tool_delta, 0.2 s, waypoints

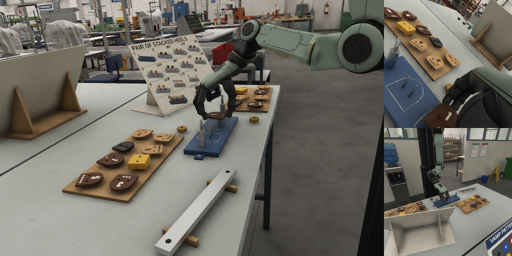R 58 308 875, 0 100 0, -100 0 2, 57, tips 19 19 149, 31 94 150, 9 95 150, -13 52 67. Base. Camera 368, -3 38 93, 100 7 0

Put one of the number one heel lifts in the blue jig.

R500500511500500500485t501515498i499493499m500492498r500500500
